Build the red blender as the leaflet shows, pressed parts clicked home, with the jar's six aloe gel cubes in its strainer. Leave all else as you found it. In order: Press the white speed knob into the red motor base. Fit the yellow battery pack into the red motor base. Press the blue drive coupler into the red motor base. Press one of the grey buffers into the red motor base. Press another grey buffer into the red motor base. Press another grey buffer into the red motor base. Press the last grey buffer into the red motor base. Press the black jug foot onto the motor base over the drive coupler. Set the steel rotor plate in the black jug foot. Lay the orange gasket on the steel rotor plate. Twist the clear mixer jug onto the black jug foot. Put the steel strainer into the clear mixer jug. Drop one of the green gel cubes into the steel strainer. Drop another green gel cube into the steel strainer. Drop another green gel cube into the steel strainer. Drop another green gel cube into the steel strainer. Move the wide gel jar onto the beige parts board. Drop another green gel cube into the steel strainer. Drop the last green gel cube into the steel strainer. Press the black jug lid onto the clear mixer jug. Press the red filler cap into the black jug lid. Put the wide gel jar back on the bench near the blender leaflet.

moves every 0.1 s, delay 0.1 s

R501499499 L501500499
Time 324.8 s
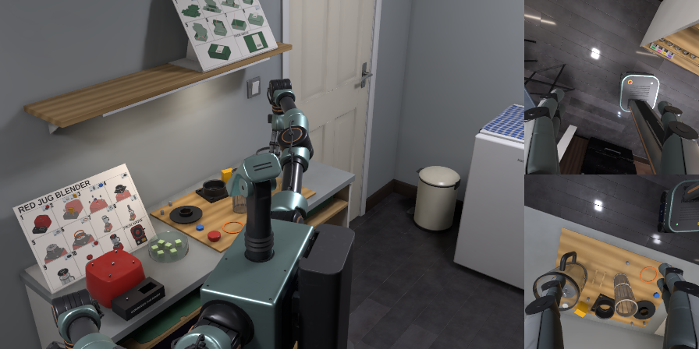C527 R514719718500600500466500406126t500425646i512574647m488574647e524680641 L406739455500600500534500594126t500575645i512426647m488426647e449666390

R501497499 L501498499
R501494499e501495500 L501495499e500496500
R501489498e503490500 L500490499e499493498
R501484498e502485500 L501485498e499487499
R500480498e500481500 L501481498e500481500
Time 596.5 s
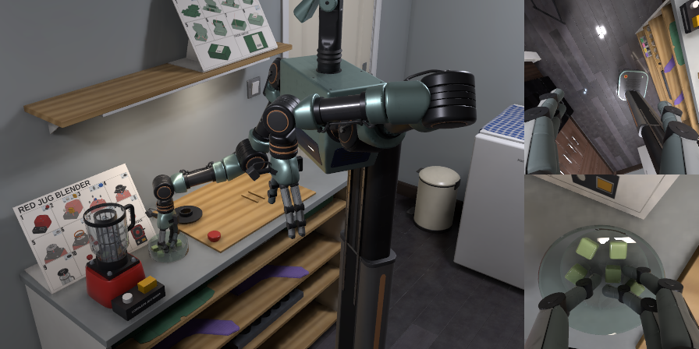C527 R413783658500600500536500593015t500476646i512523646m488494636e489705675 L509662511500600500467500594126t500575645i512426647m488426647e584589489

Rt500503500i500497500
Rt500504500i500496499
Rt500504500i500495499
Rt500505500i500495499
Rt500505499
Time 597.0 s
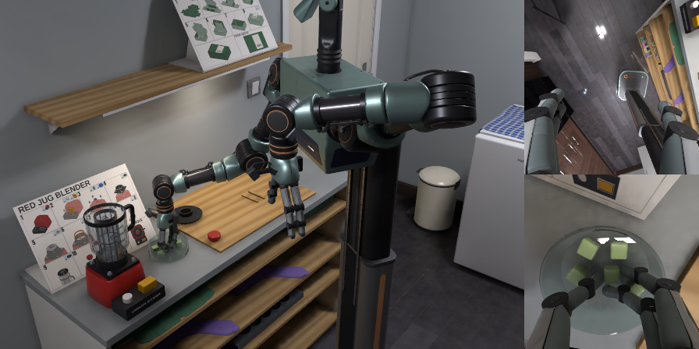C527 R413783658500600500536500593009t500480646i512519646m488494636e489705675 L509662511500600500467500594126t500575645i512426647m488426647e584589489

Rt500505499i500496499
Rt500505499i500496499
hold
Rt500503500
hold
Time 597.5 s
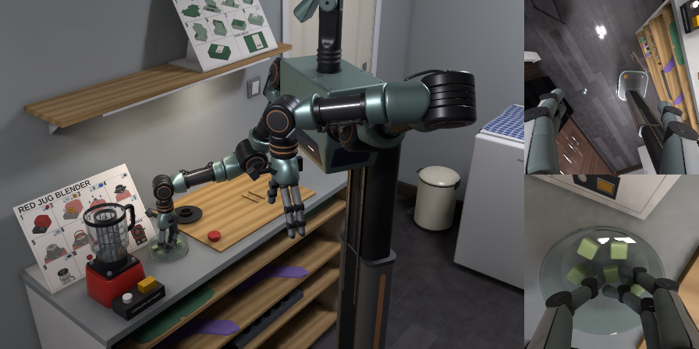C527 R413783658500600500536500593005t500484646i512518646m488494636e489705675 L509662511500600500467500594126t500575645i512426647m488426647e584589489

hold
hold
R501488500499500501500
R500474499499500502500
R498459496498500505500
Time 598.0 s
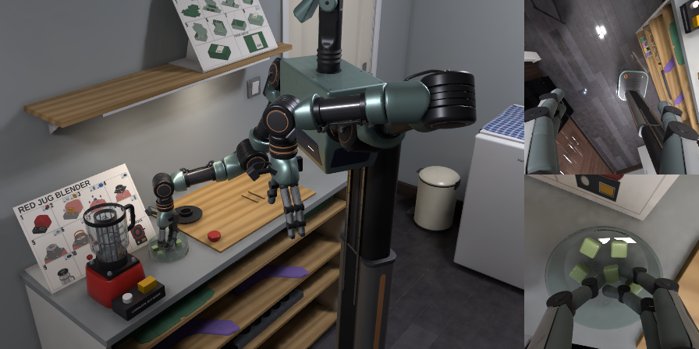C527 R413780658499600499537501593005t500484646i512518646m488494636e489705676 L509662511500600500467500594126t500575645i512426647m488426647e584589489

R496448493498499508500
R496443491497499510500
R495442490497499511500
R494443491497499511500
R495445490496499510500
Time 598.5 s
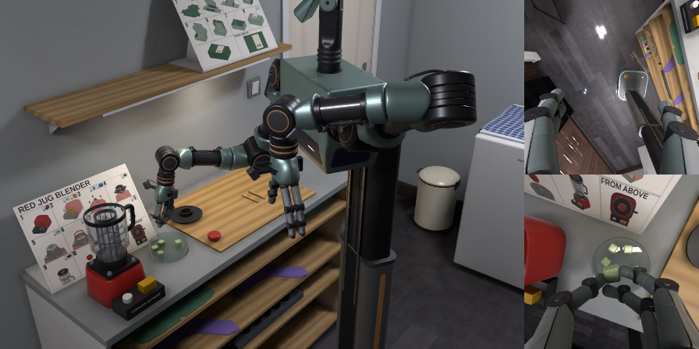C527 R410749653481598494534512593005t500484646i512518646m488494636e495705684 L509662511500600500467500594126t500575645i512426647m488426647e584589489

R494443490496499511500
R494445490497499511500
R494443490497499511500
R495444490497499511500
R494445489497498511500
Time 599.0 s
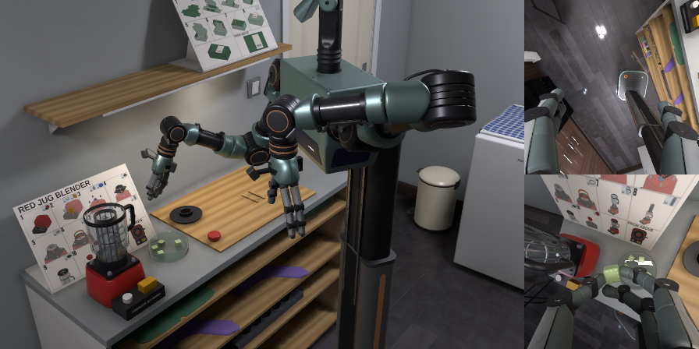C527 R407722647463592488529523593005t500484646i512518646m488494636e492703687 L509662511500600500467500594126t500575645i512426647m488426647e584589489

R491446485497498511500
R486455476498498510500
R480463467499497510500
R475480458501497507500
R472496454504497502500
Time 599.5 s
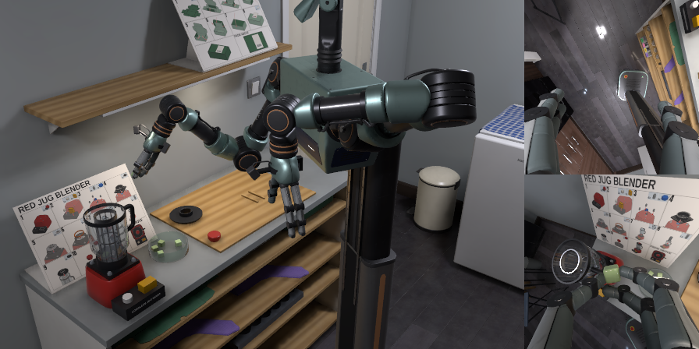C527 R399698635447583483520531593005t500484646i512518646m488494636e483702675 L509662512500600500467500594126t500575645i512426647m488426647e584589489

R471510453507496493500
R472517455508496487500
R477520464508497484500
R481520473508498483500
R485519479507498484500
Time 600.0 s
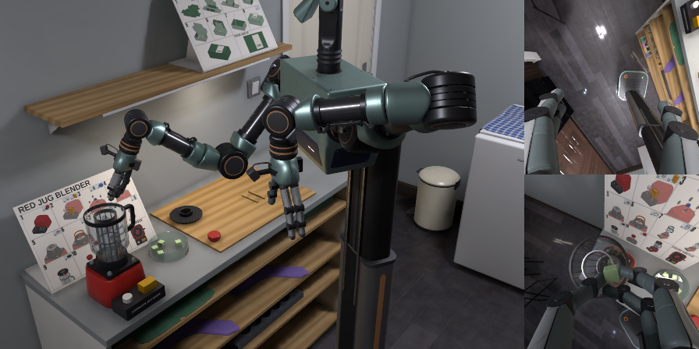C527 R385705611465593492518515597005t500484646i512518646m488494636e472692642 L509662511500600500467500594126t500575645i512426647m488426647e584589489

R488516483505498486500
R492511488504499490500
R497505495502500495500
hold
hold
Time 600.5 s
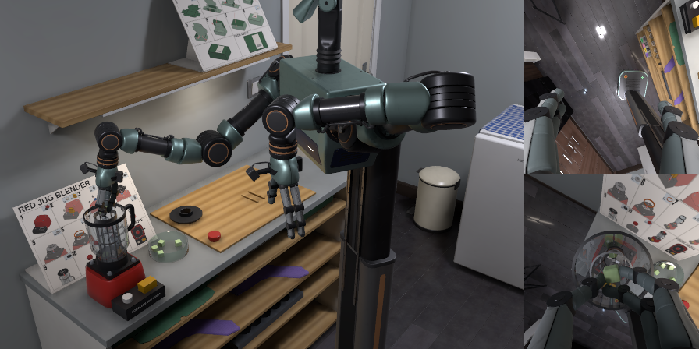C527 R380712604483599499518504598005t500484646i512518646m488494636e461678635 L509662511500600500467500594126t500575645i512426647m488426647e584589488

hold
hold
hold
hold
R501499502
